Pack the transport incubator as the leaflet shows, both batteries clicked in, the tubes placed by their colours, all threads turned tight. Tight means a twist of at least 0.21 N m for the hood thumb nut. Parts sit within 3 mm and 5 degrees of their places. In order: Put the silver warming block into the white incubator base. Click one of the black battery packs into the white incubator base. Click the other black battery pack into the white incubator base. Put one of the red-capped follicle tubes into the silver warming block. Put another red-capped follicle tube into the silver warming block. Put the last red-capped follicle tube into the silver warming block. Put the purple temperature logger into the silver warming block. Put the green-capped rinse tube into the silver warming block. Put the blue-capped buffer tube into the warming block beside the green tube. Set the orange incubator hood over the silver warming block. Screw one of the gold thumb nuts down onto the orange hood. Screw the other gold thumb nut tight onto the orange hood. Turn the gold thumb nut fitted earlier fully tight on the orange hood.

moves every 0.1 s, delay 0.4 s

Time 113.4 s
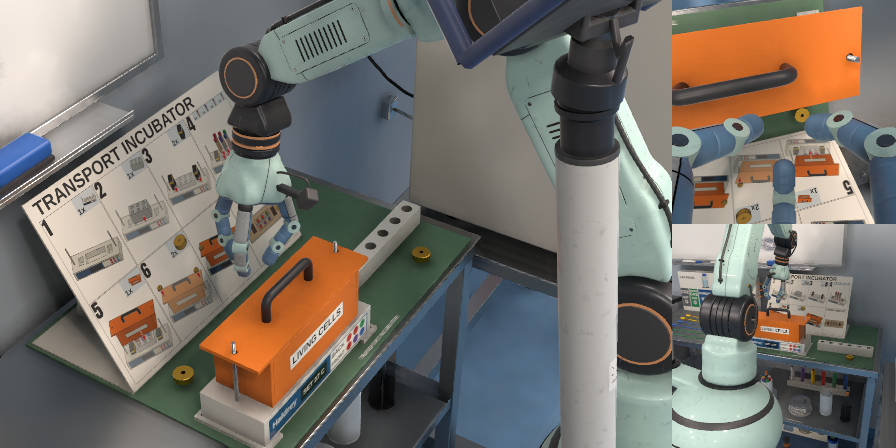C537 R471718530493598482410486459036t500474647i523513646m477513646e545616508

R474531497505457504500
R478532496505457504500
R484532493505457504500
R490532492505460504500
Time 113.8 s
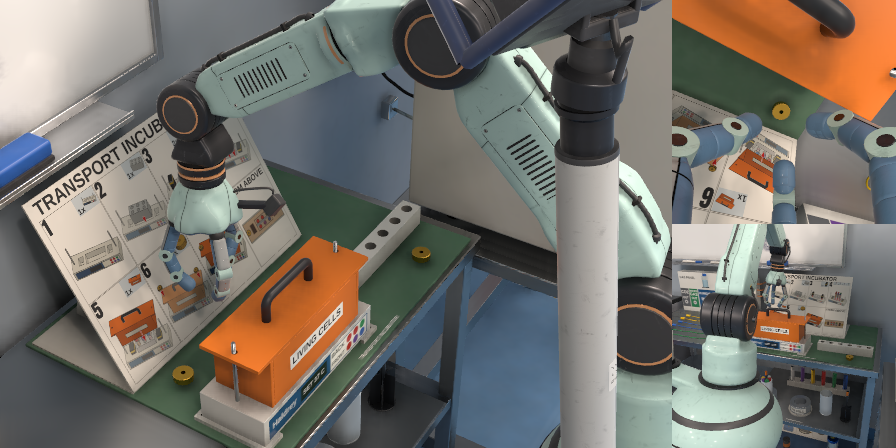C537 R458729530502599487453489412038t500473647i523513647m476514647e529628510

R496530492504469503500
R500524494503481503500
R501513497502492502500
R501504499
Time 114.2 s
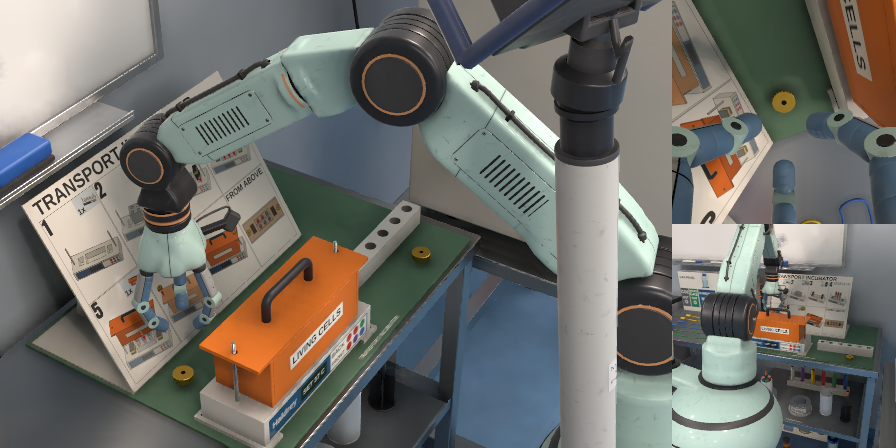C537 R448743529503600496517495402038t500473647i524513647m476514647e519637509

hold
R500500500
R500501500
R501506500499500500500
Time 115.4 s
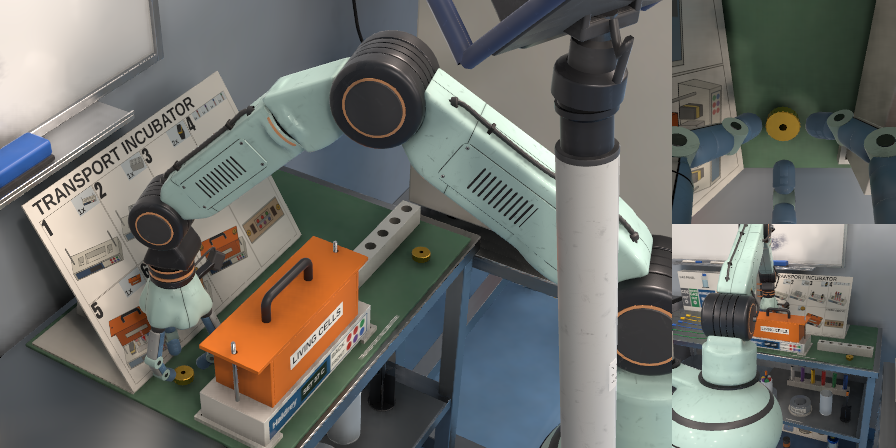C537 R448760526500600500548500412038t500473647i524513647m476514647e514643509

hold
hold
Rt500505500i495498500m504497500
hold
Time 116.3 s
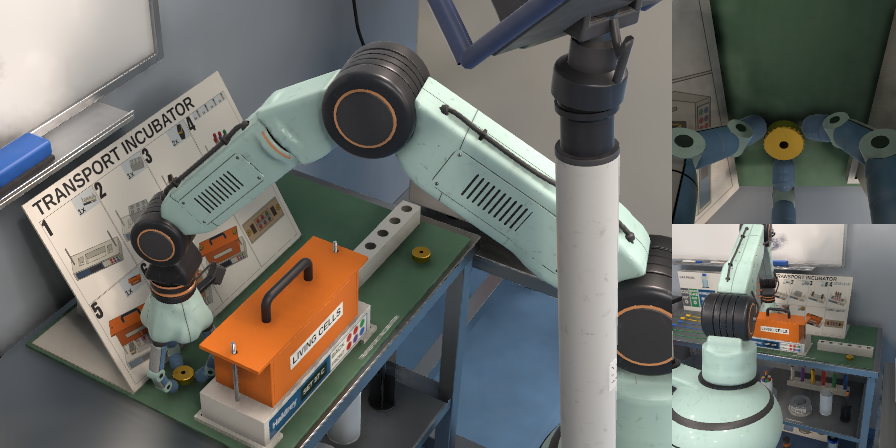C537 R448766526500600500547500412030t500477647i520512647m480511647e512647510

Rt500512494i485491491m515491491
Ri485491491
hold
Rm513493493
R500500500i486492493
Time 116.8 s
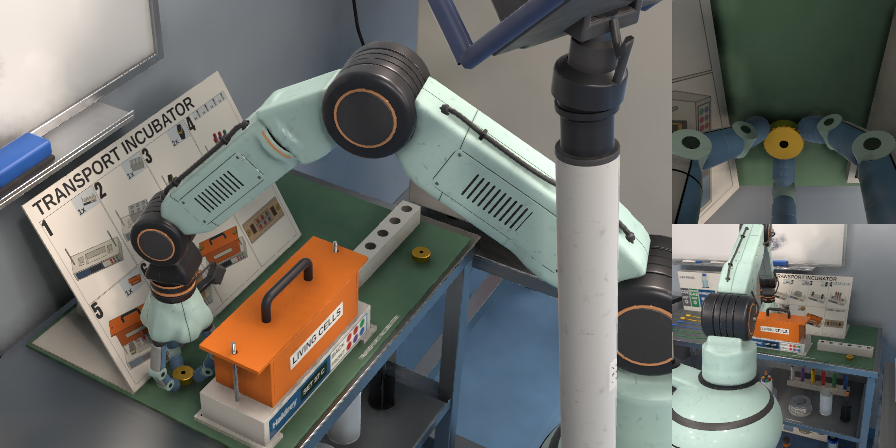C537 R448766526500600500547500412023t500480647i517510647m483510647e512647510

hold
R500498500
R500489500t500512494i485491492m514492492
R500477500500499500500m515492492
R499466499500494500500
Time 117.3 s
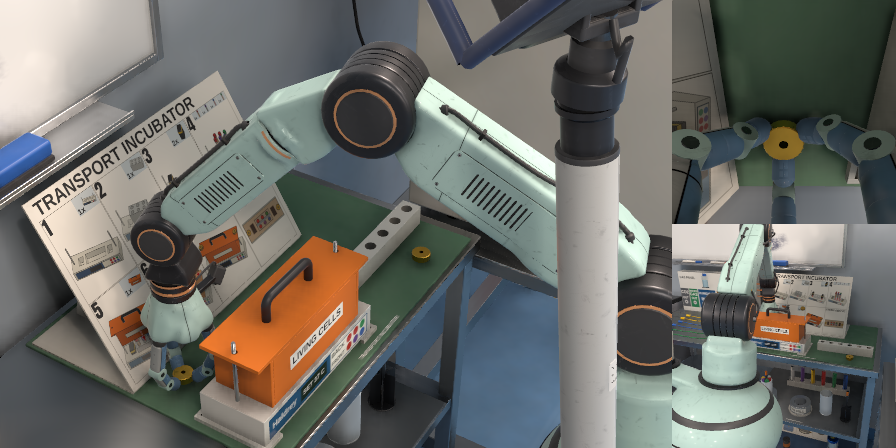C537 R448766526500600500547500412022t500481646i516509646m483509646e512647510

R498459498500489499500
R500455494500487499500t500514494i482489490m517490491
R505452489500486500500t500515493i481488488m519489489
R513453484500487500500i480488488
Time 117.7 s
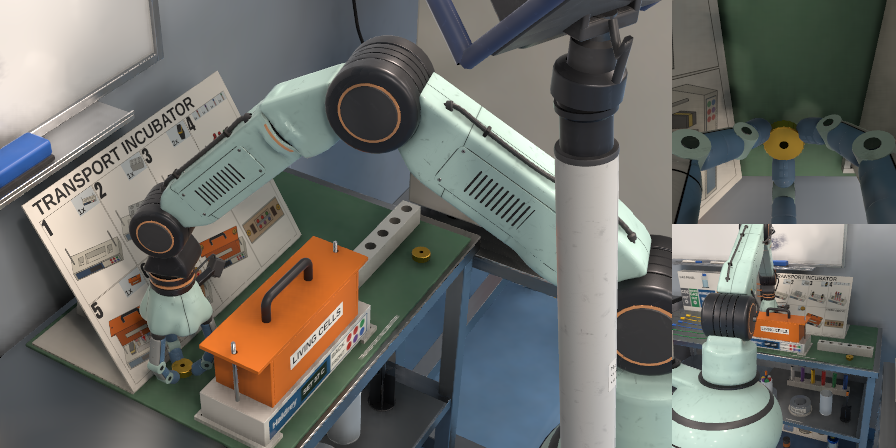C537 R448761526500600500548500412022t500481646i516510646m483509646e514644509

R519457481500488499500
R524463477499488499500
R528468474499487500500
R530475474500488500500
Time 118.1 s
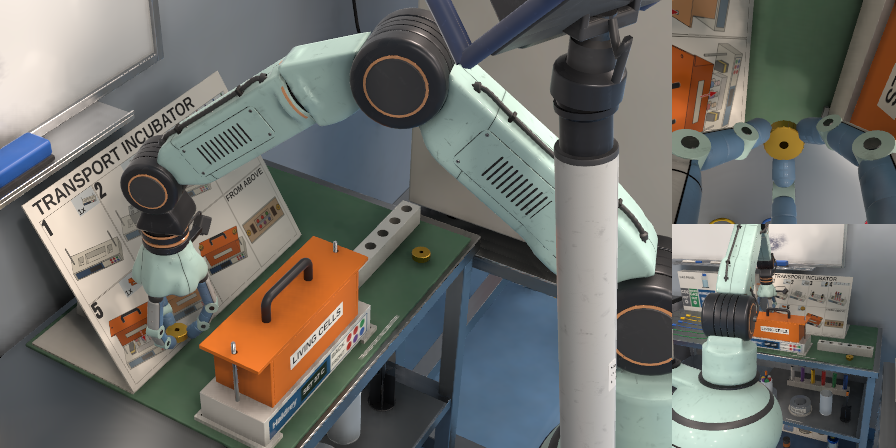C537 R448741524500600500563500423022t500481646i516509646m484509646e521634506

R528483476500490499500
R522494481499491499500
R515504488499494499500
R507505494500497499500
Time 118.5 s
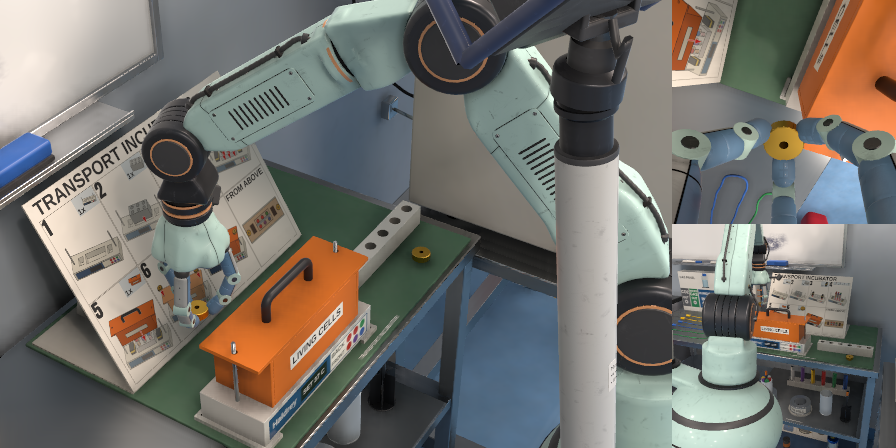C537 R458725514499600500577500436022t500481646i516509646m484509646e534620500

hold
hold
hold
R500505500
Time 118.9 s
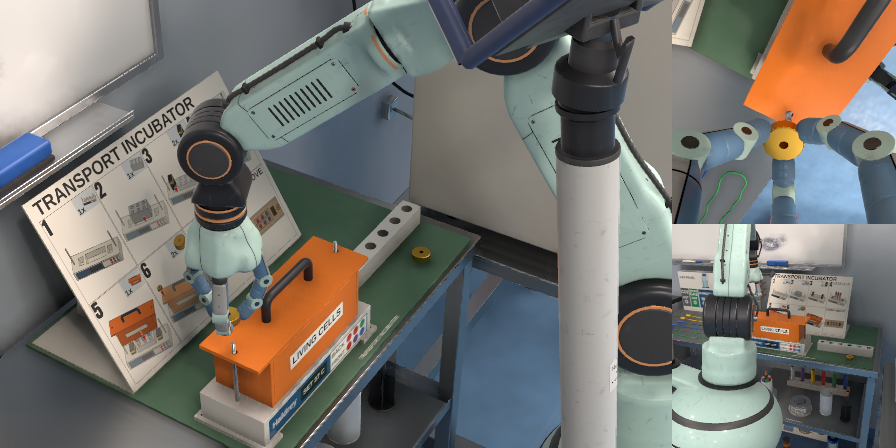C537 R469722505500600500585500447021t500481646i516509646m484509646e543614497

R501511500
R501511500
R500509500
R500507500
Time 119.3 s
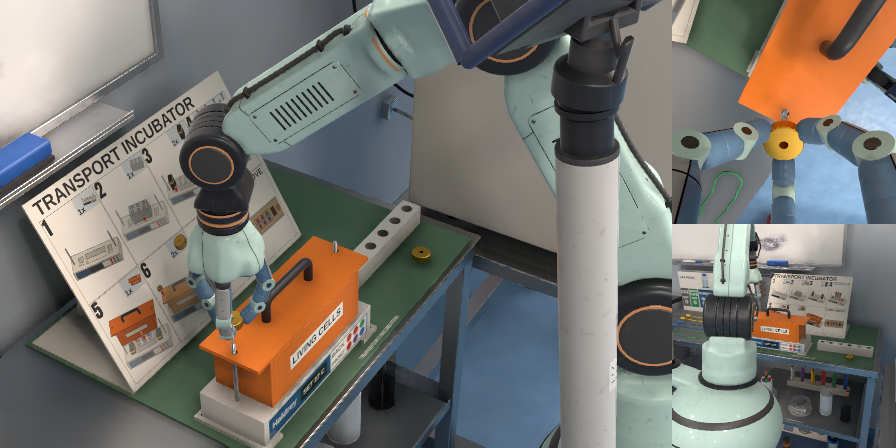C537 R468722505500600500585500447021t500481646i516509646m484509646e542614497

R500506500
R500505500
R500505500
hold
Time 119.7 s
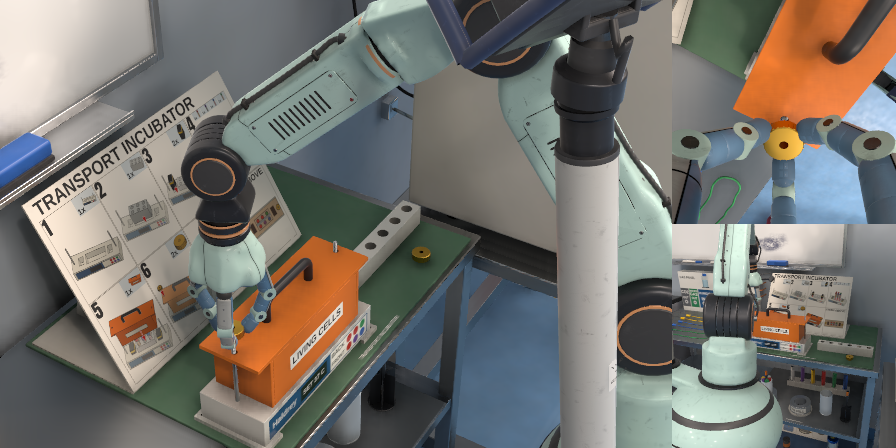C537 R469726505500600500585500447021t500481646i516509646m484509646e541615497

R500501500
hold
hold
R500503500i482488489m518490490
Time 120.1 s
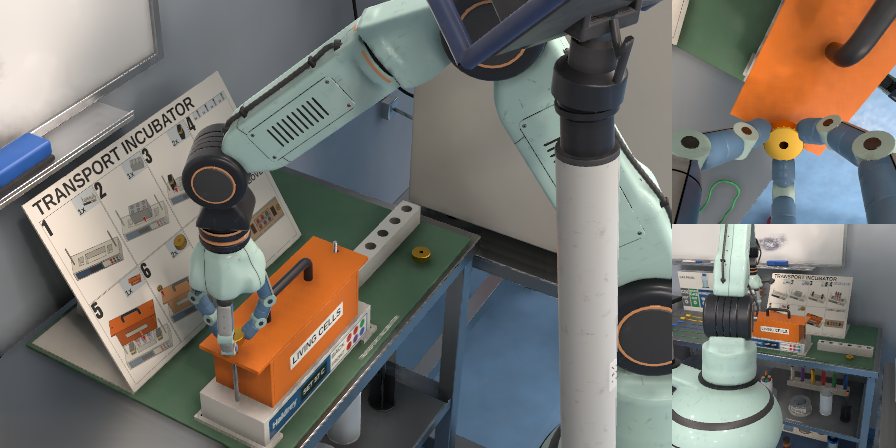C537 R469729505500600500585500447021t500481646i516509646m484509646e540616497

R500505500
R500504500t500513494i483489490m517491491
R500502500500504500500i484489490m516491491
R500500501500523500500
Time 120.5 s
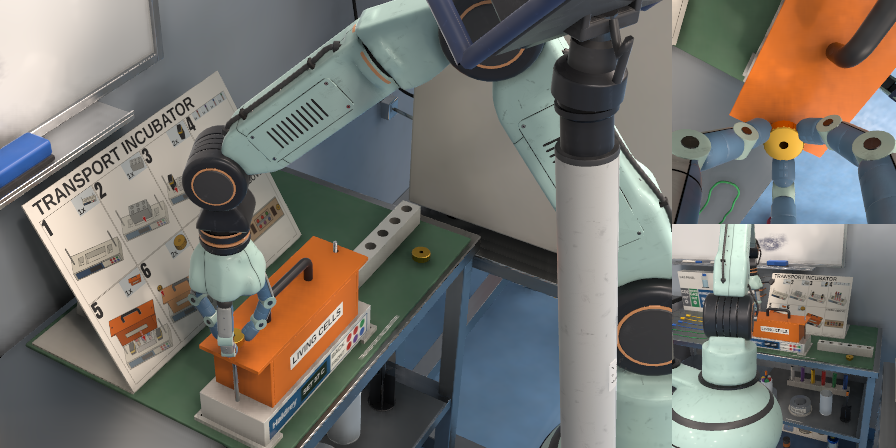C537 R469729505500600500585500447021t500481646i516509646m484509646e539616497

R500500501500545500500
R500500501500555500500
R501500501500556500500
R501500501500558500500i484490491
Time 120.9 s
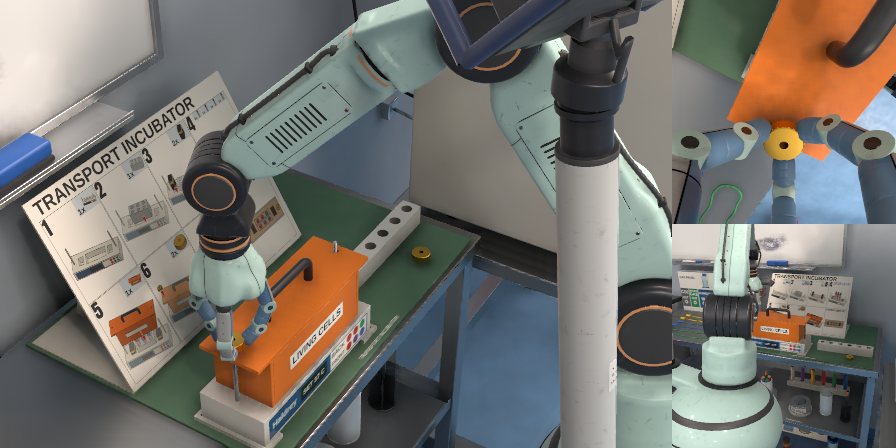C537 R469730505500600500581500441022t500481646i517509646m484509646e539617497

R501500501500557500500
R501500500500557500500
R501500500500557500500
R501500500500557500500
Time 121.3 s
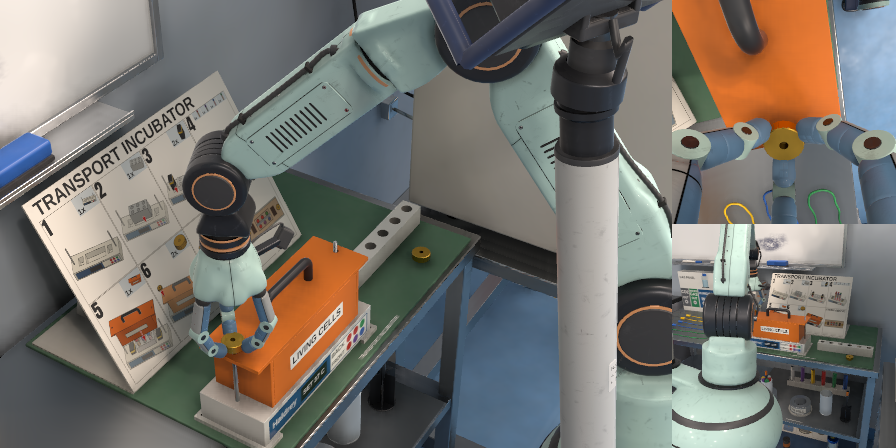C537 R468730505500600500502500400022t500481646i517509646m483509646e539617497

R501500500499558500500
R501500500499557500500
R501500500500558499500
R501500500500558499500
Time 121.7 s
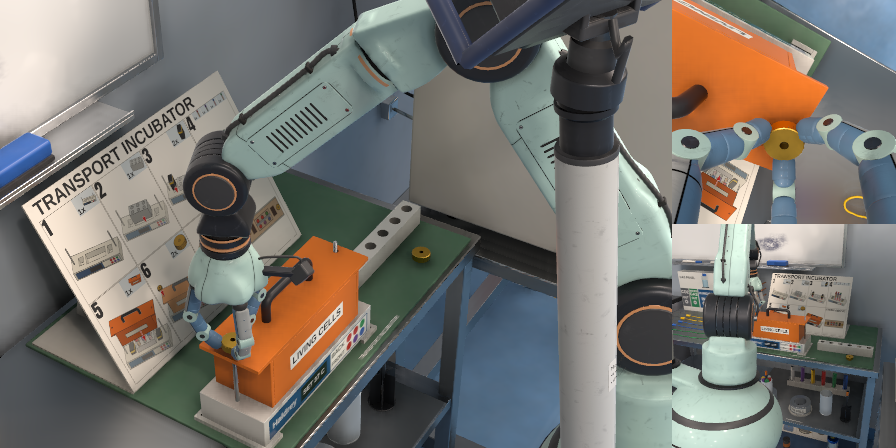C537 R468730505500600500434500425022t500481646i517509646m484510646e539617497

R500500499500557500500
R500500499500558500500
R500500499500557500500
R500500500500557500500
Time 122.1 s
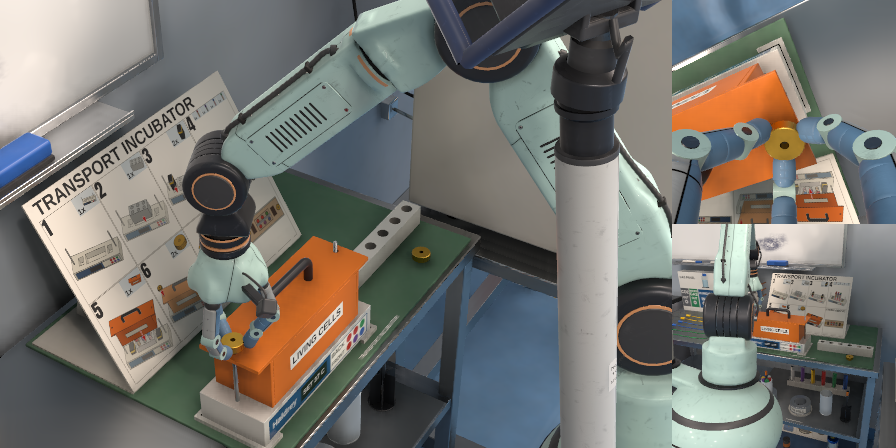C537 R469731505500600500400500501022t500481646i517509646m484510646e539617497

R500500500500558500500
R500500499500558500500t500512495m515491492
R500500500500557500500
R500499500500557500500
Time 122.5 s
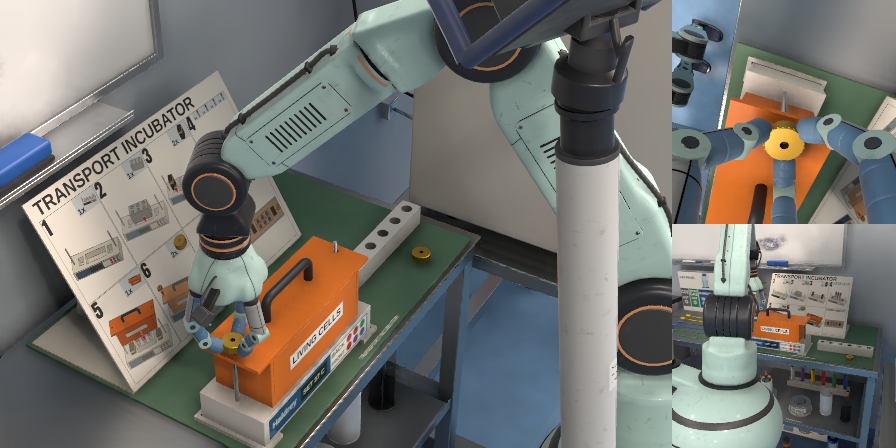C537 R469731505501600500435500576022t500481646i517509646m484510646e539617497

R499499500500557500500
R499500500501556500500
R499500500501556500500
R499500500500557500500
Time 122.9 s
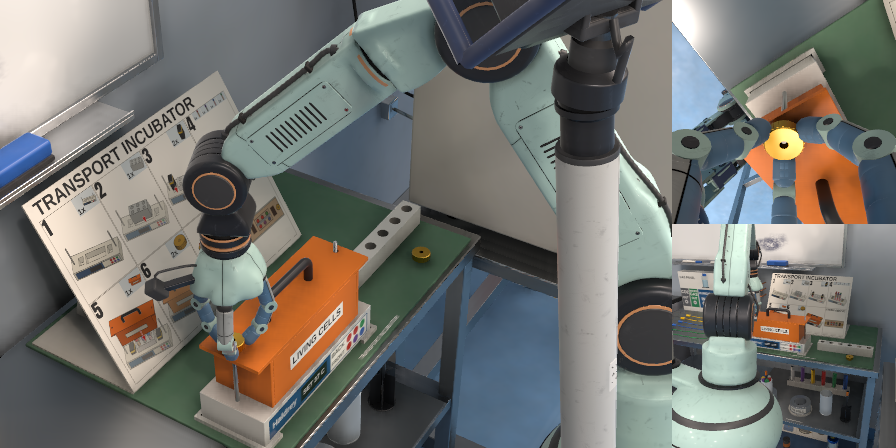C537 R469731505500600500517500599022t500481646i517509646m484509646e539617497

R500499500500553500500
R500499501500532500500
R500500501500511500500
hold
